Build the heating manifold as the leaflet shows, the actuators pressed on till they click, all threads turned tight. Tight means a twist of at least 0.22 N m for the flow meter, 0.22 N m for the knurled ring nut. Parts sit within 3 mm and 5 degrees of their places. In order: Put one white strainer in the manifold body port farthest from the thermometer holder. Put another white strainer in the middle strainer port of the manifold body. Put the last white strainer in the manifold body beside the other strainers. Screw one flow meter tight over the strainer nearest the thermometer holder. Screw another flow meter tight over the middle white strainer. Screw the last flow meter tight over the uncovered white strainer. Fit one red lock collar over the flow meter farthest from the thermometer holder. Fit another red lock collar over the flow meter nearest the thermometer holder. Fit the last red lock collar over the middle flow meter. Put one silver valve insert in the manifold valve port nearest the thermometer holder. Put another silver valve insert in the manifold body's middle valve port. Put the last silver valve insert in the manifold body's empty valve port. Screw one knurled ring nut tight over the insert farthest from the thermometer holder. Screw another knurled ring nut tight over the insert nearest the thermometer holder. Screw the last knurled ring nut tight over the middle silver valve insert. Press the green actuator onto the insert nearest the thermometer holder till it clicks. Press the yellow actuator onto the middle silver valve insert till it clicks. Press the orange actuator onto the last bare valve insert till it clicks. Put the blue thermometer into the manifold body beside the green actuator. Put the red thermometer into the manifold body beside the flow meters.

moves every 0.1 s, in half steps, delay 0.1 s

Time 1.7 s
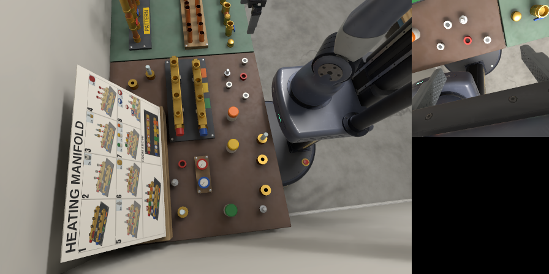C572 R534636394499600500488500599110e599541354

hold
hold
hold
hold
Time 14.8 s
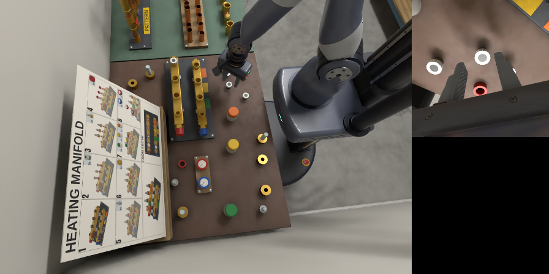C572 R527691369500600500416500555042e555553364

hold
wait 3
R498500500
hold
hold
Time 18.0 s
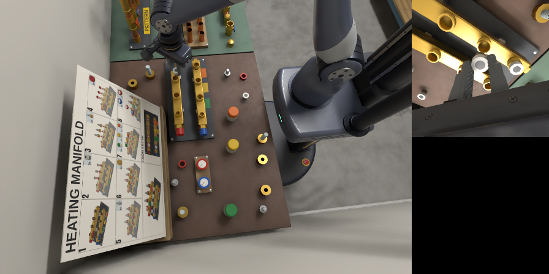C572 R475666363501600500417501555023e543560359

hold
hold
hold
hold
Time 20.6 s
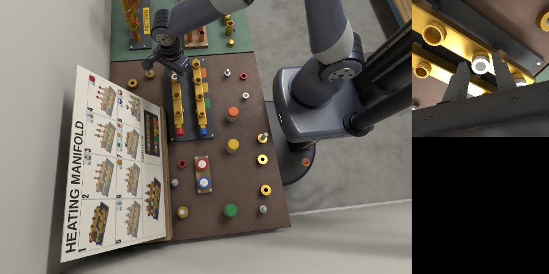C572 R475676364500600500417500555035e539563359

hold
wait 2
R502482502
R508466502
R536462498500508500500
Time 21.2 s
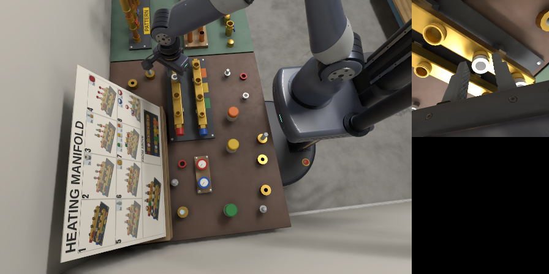C572 R475674364500600500417500555035e541561359

R570472494500516500500
R600488491500528500500
R620504490500540500507
R626516490500548500500
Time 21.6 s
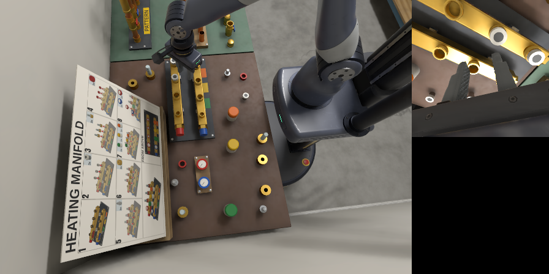C572 R491670362500600500426500568035e555552358

R626520488500552500500
R624524488500552500500
R622528490500552498500
R620534490500550498500
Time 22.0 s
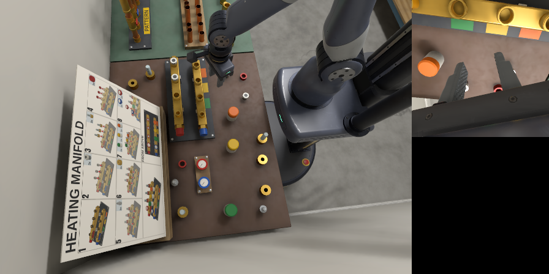C572 R518675360499600500457500590042e567546357

R616540490500544500500
R594550493500534500500
R566556495500524498500
R536550496500512498500
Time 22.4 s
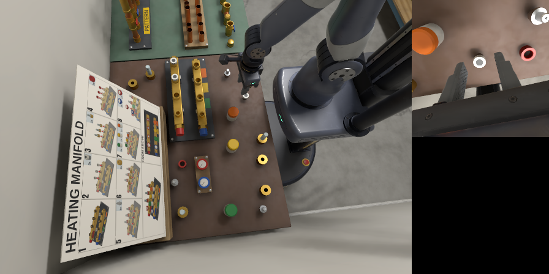C572 R540685358499600500486500599042e566547357

R514534499
R504518502
hold
hold
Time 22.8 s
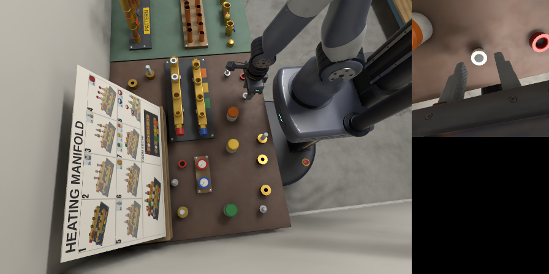C572 R543691358500600500489500599042e559550357

hold
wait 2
R498500500
hold
hold
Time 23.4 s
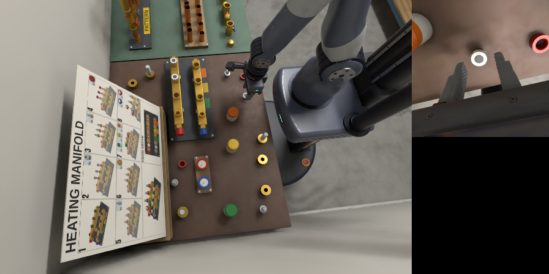C572 R542691358500600500489500599042e559550357

hold
R502510500
R502522498
R502522498
R500514500500500500478
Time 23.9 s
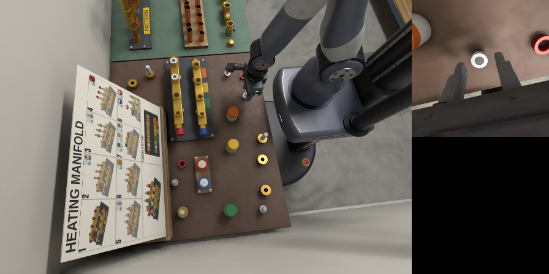C572 R543694357500600500489500599042e554552357

R500510502
R500508502
hold
hold
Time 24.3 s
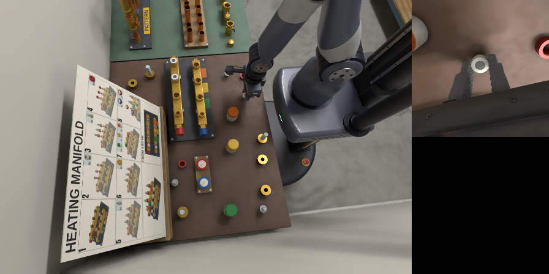C572 R543696358500600500489500599023e552553357

R502484500
R498462500
R488430499
R470410496
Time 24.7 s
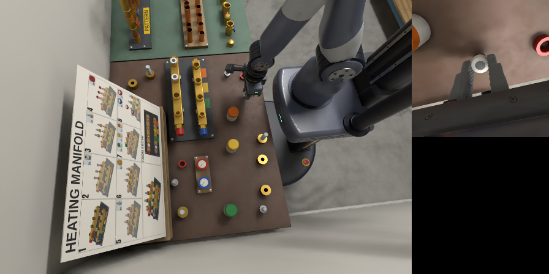C572 R542690357500600500489500599023e564548357

R439416491
R407432487
R389452482
R379462480
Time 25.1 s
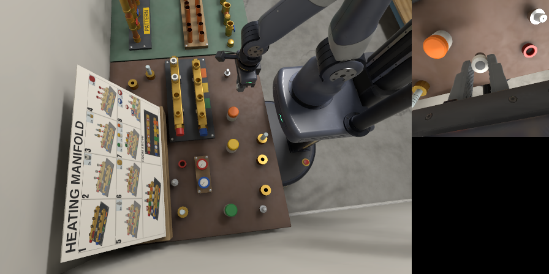C572 R527673355500600500489500599023e572545355

R381472480
R377476480
R377480480
R383484482
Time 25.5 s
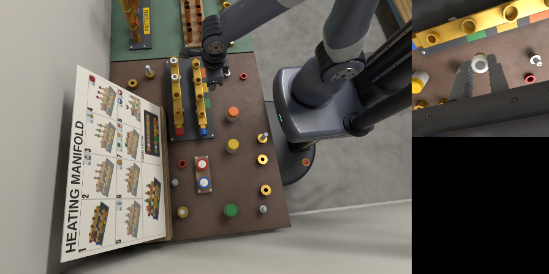C572 R501667350501600500488500599023e558550353

R393490483
R411498486
R439506491
R466510496
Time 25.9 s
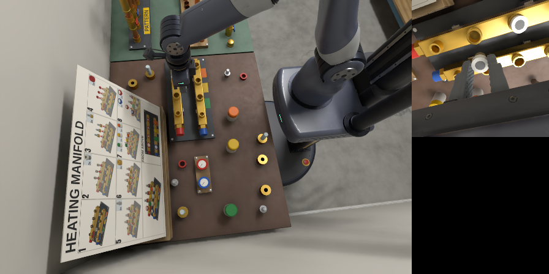C572 R479666347501600500488500599023e546558352

R488506499
hold
hold
hold
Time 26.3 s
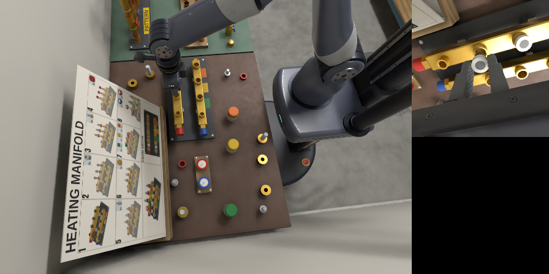C572 R476667346500600500488500599023e544559351

hold
hold
R504498502
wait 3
R502514500
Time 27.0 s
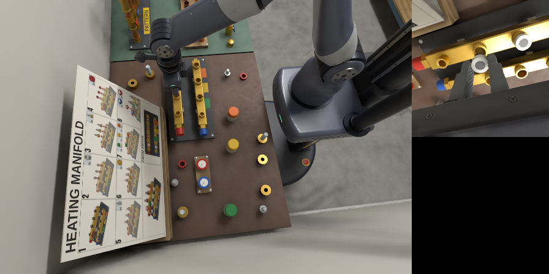C572 R477667346500600500488500599023e545558351

R502528500
R500532500
R502526500
R502524500
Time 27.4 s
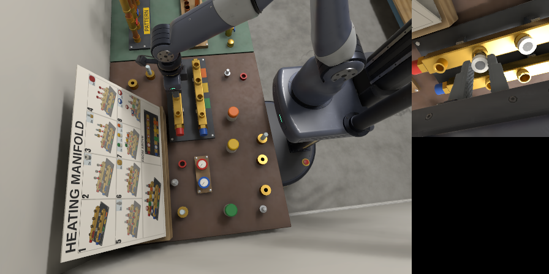C572 R477672346500600500488500599023e542561351

R502522502
R500512502
hold
hold
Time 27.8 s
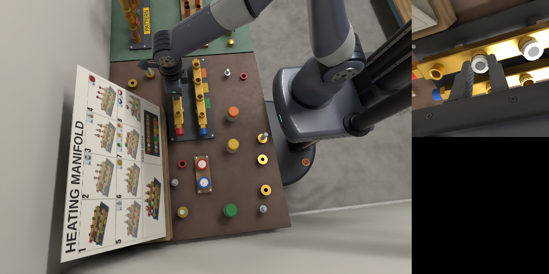C572 R477676346500600500488500599023e540562351

R502502502502500500512
hold
R500500500
hold
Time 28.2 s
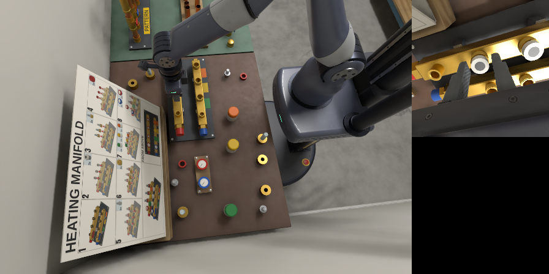C572 R477676346501600501488499599035e540562351

hold
hold
R502482500
R502466494
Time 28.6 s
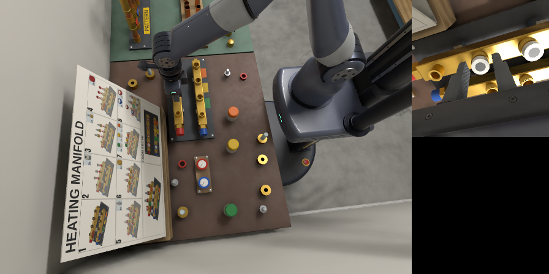C572 R477675346501600501488499599035e541562351

R504458468498500502500
R507462434
R509476403500498502500
R510490387500496504500
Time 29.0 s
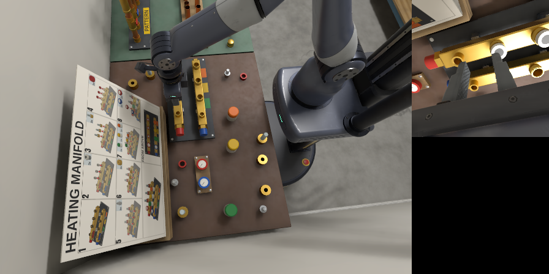C572 R478668333499600500488500599035e545559345

R510498379498496506500
R510502377498494506519
R510506377498494506500
R510508379496494506500
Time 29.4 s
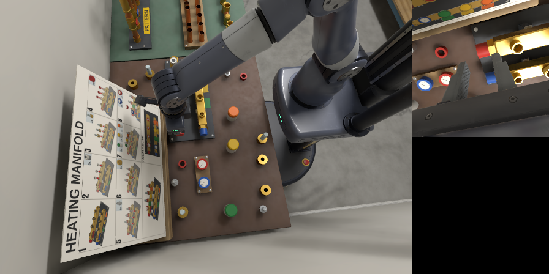C572 R480668307495600500484499599044e546560333

R510508377496496506500
R510508377498496506500
R510510377498494506500
R508512381496494506500
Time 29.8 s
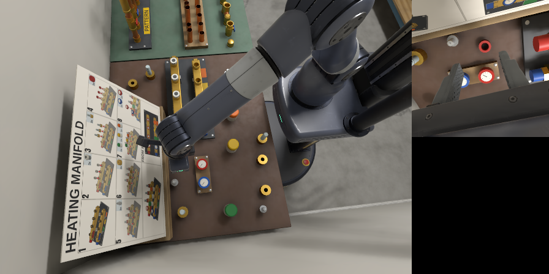C572 R482670279491600499480500598054e546566320

R508516383498496506500
R510520385498496506500
R509524401
R508528421498498502500
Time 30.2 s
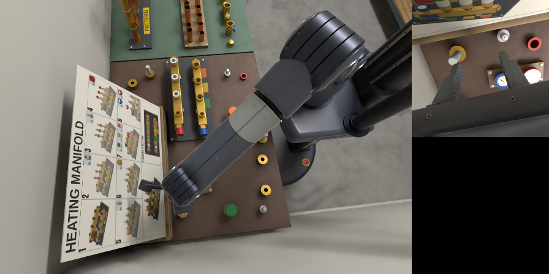C572 R484675255487599498478499598054e545575307

R504528454
R503524480
R502514496
hold
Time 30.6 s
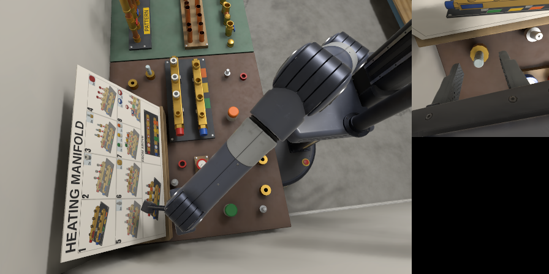C572 R484680248487599497477500597054e544581302

hold
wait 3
R500496504
hold
hold
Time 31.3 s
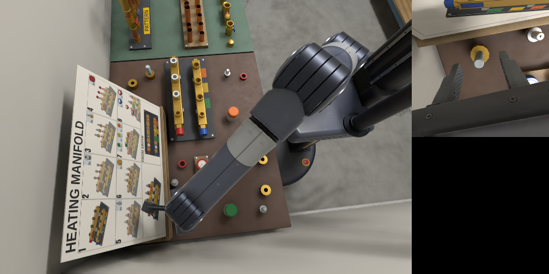C572 R484680248487599497477500597054e544581302

hold
R504512500500490502500
R508530498500480502500
R508548498500476500500
R506558498498478500500
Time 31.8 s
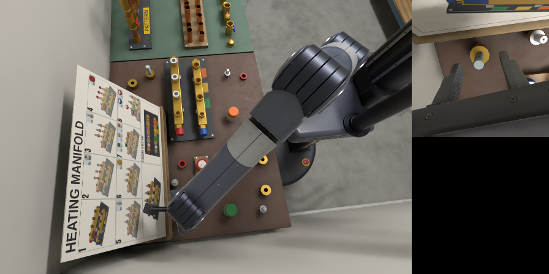C572 R485685248487599496468499595054e543583301

R504556500498486500500
R504544502
R502528502500500500500
R502518502500500500472
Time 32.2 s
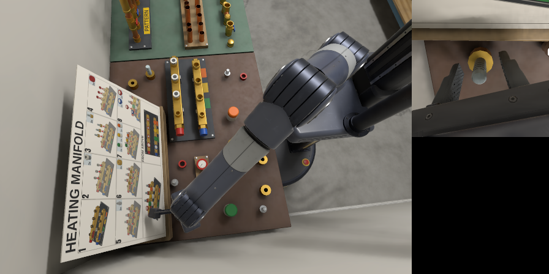C572 R486696247487599494460500592054e541588299

R500510500
R502506502
R502502502
hold
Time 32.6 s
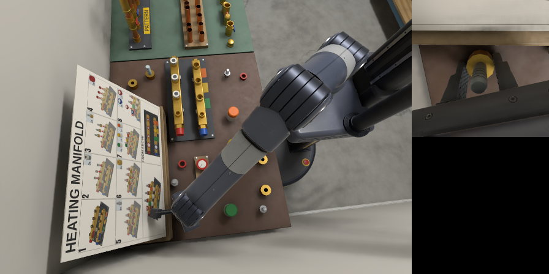C572 R486698247487599494460500592035e541589299

hold
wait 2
R502482502
R500462504500498500500
R499428514502486500500
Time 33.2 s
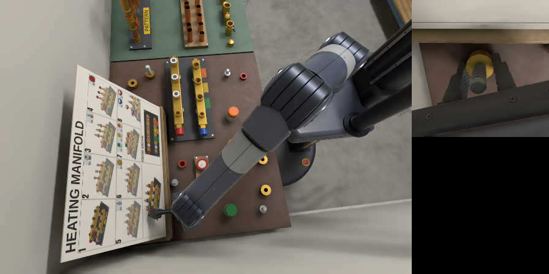C572 R486695247487599494460500591034e541587299

R500410532504472498500
R495410562506452498500
R493432592508434496500
R492452611508420494500
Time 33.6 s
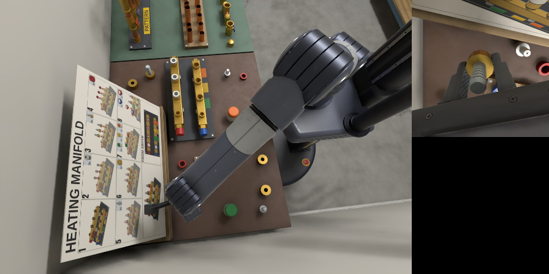C572 R484678260491599495431497573034e544574310

R492468615506414494500
R494476614506410496500
R494480610504408496500
R493482604502408494500
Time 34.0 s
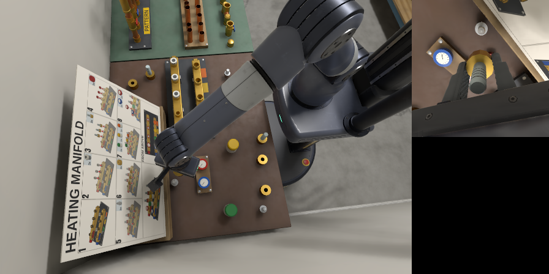C572 R483672284498600495401499515034e544566323

R493482604502410494500
R493484608500408494500
R493484608498408494500
R492486613496410494500
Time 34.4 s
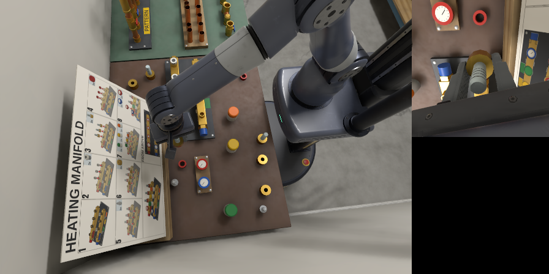C572 R480669307506600495413502450034e542563334

R492486619494412494500
R492488619492420496500
R492490619492428496500
R491498605496448496500
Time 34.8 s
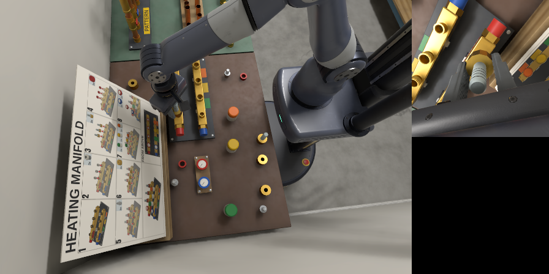C572 R478667332512599495456500410034e541562346

R492504588498466498500
R497510558498484500500
R500510532500494500500
R501508514
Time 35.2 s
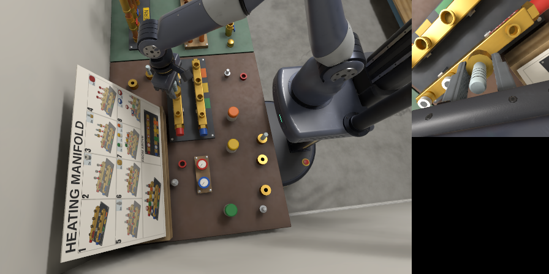C572 R477669346513599496471500404034e539563352

hold
hold
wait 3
R502498498
hold
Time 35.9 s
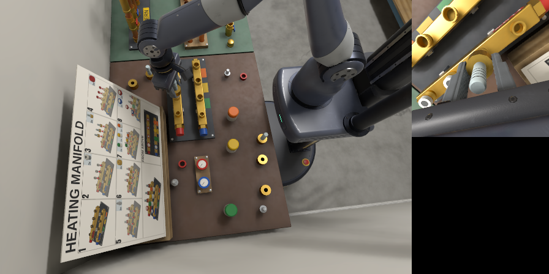C572 R477670346513599496471500404034e538563352

hold
hold
R502508502
R502516502
R502520502
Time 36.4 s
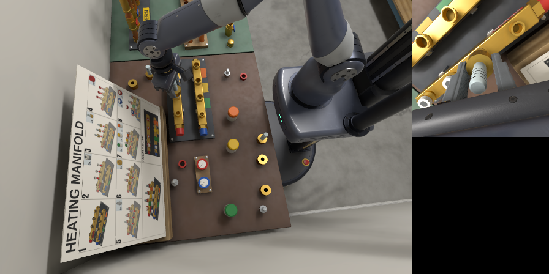C572 R477671346514599496471500404034e537564352

R500518502
R500518502
R502516500
R502510500
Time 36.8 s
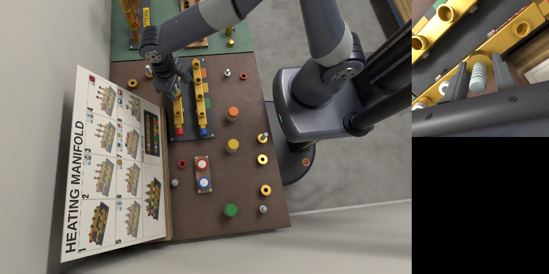C572 R477675346514599496471500404034e536566352

hold
hold
R502508500500548500500
R502508500500596500500
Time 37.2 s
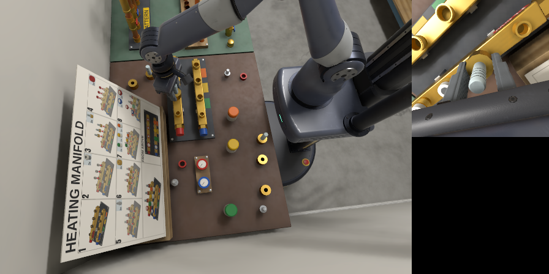C572 R477675346513599494460500409034e536566353

R502508500500616500500
R502508500502616500500
R502508498502616500500
R502508498502616500500
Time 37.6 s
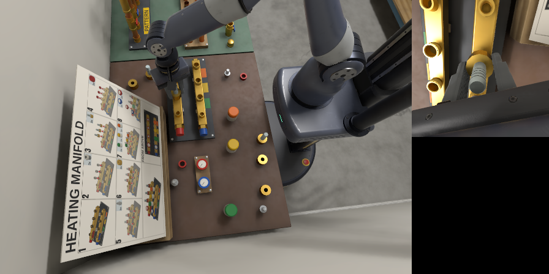C572 R477675346504599486404500471034e539563355

R502506498502616500500
R502506498502618500500
R500506498502616500500
R500506498502616500500
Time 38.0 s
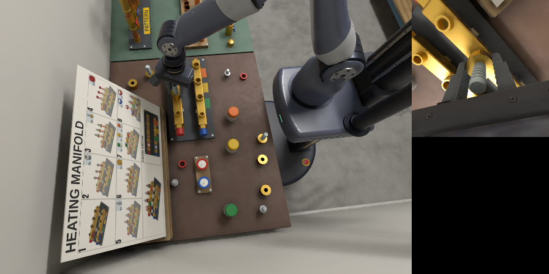C572 R477675346492599488416500554034e543560354

R500506498500614500500
R500506500500616500500
R500506500502614500500
R500506500502612500500
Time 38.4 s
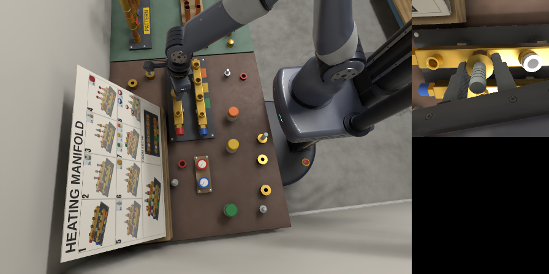C572 R477675346486599497484500599034e545558352

R500506500502614500500
R500506500502614500500
R500506500502614500500
R500504500502616500500
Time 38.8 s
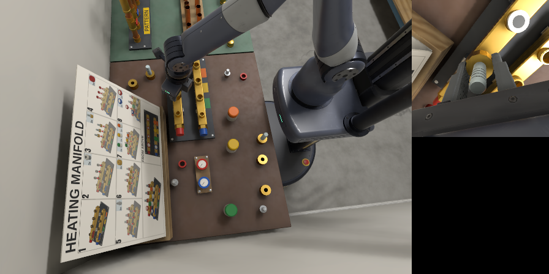C572 R477675346489599508563501578034e544559349

R500504502502618500500
R500504502502614500500
R500504502502618500500
R500504502502616500500
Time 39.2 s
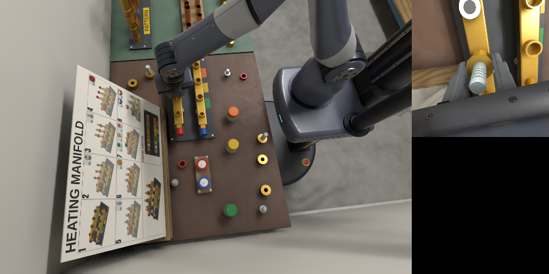C572 R477675346499599514600501502034e540562347

R500504502502616500500
R500504502500614500500
R500504502500600500500
R500504502502580500500
